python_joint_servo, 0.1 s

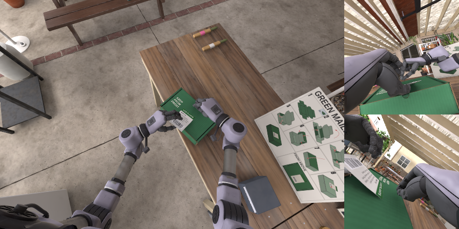R joints 13 -4 63 -99 54 82, 555 2 102, 36 56 -75, 41 63 67, 0, tips 15 45 123, 21 53 126, 5 48 124, -12 42 58, -28 40 52. L joints -12 -1 84 -68 49 82, 440 66 126, 45 -74 -50, -58 18 -80, 40, tips 16 -16 124, 23 -71 125, 5 -71 125, -11 -40 66, -27 -38 59. Torso joints 683. Base. Camera 213 17 811, 34 11 -93, 31 -95 0
right.servo_j([0.230, -0.073, 1.106, -1.720, 0.940, 1.424])
right.gripper.move(0.000)
right.move_thumb(0.015, 0.045, 0.123)
right.move_index(0.021, 0.053, 0.126)
right.move_middle(0.005, 0.048, 0.124)
right.move_ring(-0.012, 0.042, 0.058)
right.move_little(-0.028, 0.040, 0.052)
left.servo_j([-0.205, -0.021, 1.466, -1.191, 0.863, 1.429])
left.gripper.move(0.040)
left.move_thumb(0.016, -0.016, 0.124)
left.move_index(0.023, -0.071, 0.125)
left.move_middle(0.005, -0.071, 0.125)
left.move_ring(-0.011, -0.040, 0.066)
left.move_little(-0.027, -0.038, 0.059)
torso.move(0.683)
base.move(0.000, 0.000, 0.000)

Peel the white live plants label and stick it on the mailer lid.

right.servo_j([0.208, -0.086, 1.079, -1.694, 0.931, 1.364])
right.move_thumb(0.016, 0.054, 0.119)
right.move_index(0.020, 0.043, 0.122)
right.move_middle(0.005, 0.043, 0.121)
right.move_ring(-0.012, 0.043, 0.056)
right.move_little(-0.027, 0.040, 0.052)
left.servo_j([-0.202, -0.021, 1.461, -1.188, 0.865, 1.426])
left.gripper.move(0.036)
left.move_thumb(0.015, -0.021, 0.125)
left.move_little(-0.027, -0.037, 0.059)
